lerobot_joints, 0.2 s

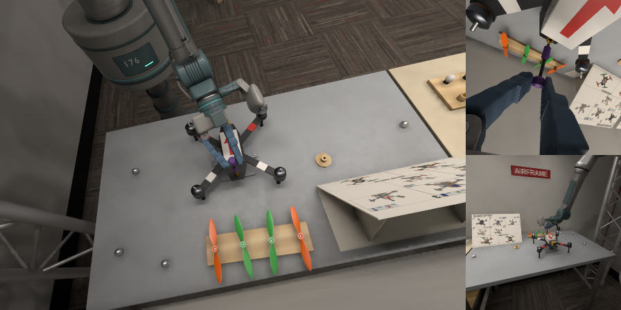R joints -16 55 106 23 -36 -8, 725 135 169, 80 -1 -60, 3 100 2, 20. Torso joints 338. Base. Camera 968 73 684, -45 10 -89, 45 89 -12
{"j1.pos": -15.6, "j2.pos": 55.4, "j3.pos": 106.3, "j4.pos": 22.9, "j5.pos": -36.2, "j6.pos": -7.6, "grip.pos": 22, "t1.pos": 338.5, "forward.pos": 0.0, "left.pos": 0.0, "turn_left.pos": 0.0}

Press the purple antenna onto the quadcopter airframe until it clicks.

{"j1.pos": -15.6, "j2.pos": 55.3, "j3.pos": 106.3, "j4.pos": 22.8, "j5.pos": -36.1, "j6.pos": -7.6, "grip.pos": 0, "t1.pos": 338.5, "forward.pos": -0.1, "left.pos": -0.2, "turn_left.pos": 0.0}
